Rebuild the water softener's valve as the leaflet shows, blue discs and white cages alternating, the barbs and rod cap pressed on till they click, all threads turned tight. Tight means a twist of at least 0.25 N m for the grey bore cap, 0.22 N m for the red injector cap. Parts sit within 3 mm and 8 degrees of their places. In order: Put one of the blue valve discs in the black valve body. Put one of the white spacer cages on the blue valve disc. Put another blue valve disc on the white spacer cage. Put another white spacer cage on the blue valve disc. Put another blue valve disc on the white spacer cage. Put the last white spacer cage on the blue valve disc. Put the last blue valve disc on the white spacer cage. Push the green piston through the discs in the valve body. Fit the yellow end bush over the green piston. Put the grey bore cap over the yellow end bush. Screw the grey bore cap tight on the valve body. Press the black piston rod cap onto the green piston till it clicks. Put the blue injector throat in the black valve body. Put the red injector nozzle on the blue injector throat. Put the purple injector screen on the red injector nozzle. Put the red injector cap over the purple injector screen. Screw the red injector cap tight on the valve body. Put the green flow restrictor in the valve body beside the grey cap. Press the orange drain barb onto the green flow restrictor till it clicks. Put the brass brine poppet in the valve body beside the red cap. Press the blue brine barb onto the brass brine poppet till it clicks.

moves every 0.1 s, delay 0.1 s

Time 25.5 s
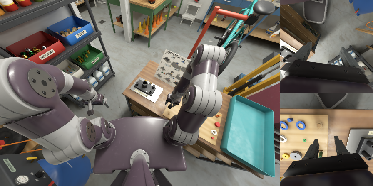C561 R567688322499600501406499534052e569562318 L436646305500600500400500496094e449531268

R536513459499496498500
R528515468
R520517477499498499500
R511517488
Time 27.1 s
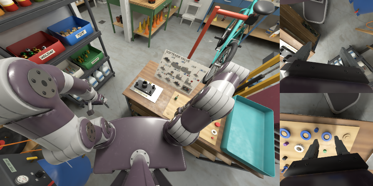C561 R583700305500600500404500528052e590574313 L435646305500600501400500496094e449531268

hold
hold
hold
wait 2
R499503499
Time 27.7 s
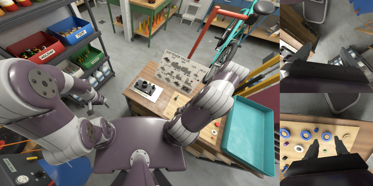C561 R583700305500600500404500528052e591575314 L435646305500600500400500496094e449531268

R499507499
R498512499
R498515499
R499513499
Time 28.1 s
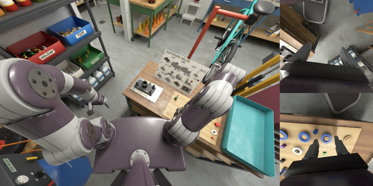C561 R582704305500600500404500528052e592578315 L435646305500600501400500496094e449531268

R500509499
hold
hold
R499499500500500500484
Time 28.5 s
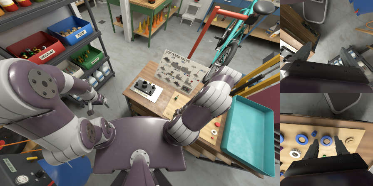C561 R582708304500600500404500528052e593583316 L435646305500600501400500496094e449531267

hold
hold
R500499499500500500497
hold
hold
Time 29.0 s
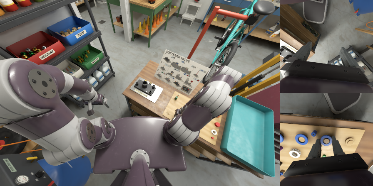C561 R582708304499600500404500528037e593583316 L435646305500600500400500496094e449531267

R499500499500500499496
R499500499500500499509
R499499499500500500500
R500499499
hold
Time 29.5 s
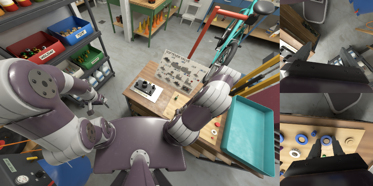C561 R582708305500600500404500528037e592583316 L435646305500600501400500496094e449531267

hold
hold
R500494499
R499487500
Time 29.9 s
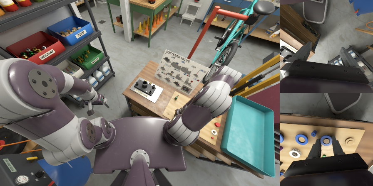C561 R582707304500600500404500528037e593583316 L435646305500600500400500496094e449531267

R495480504
R489477511500501500500
R480479521500502500500
R473482530500503500500
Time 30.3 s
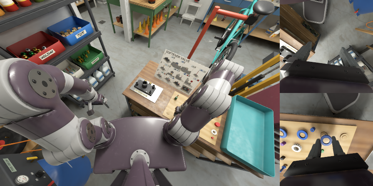C561 R579699308501600500404500529037e587575317 L435646305500600501400500496094e449531268

R466483537500504501500
R462482542501504501500
R461481543501504501500
R461481543501504502500
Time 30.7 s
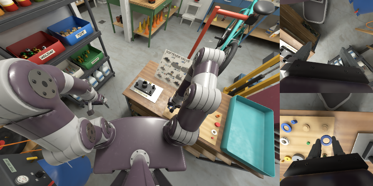C561 R562691326501600500406501535037e561564325 L436646305500600500400500496094e450531267

R462482544500504502500
R462483544500504501500
R460486544500504500500
R459488545501505501500
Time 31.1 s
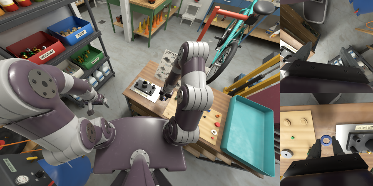C561 R548684342501600500409501540037e549560325 L435646305500600501400500496094e449531267

R458490545501504501500
R458491545500504501500
R458492545500504501500
R459493545501504501500
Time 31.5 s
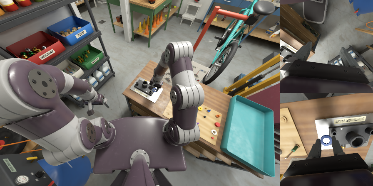C561 R530680361501600499411501546037e537562328 L436646305500600501400500496094e450531267

R462494542501504501500
R466495537501504501500
R474500529501503501500
R482506519501502501500
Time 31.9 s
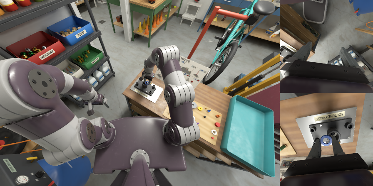C561 R514678379501600499414501552037e527571333 L436646305500600501400500496094e450531267

R491511510
R496512504
R499507501
hold
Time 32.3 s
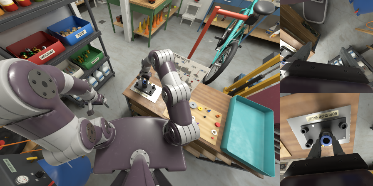C561 R511682382500600500415500552037e525576335 L436646304500600501400500496094e450531267

hold
hold
R501500499
R502500499
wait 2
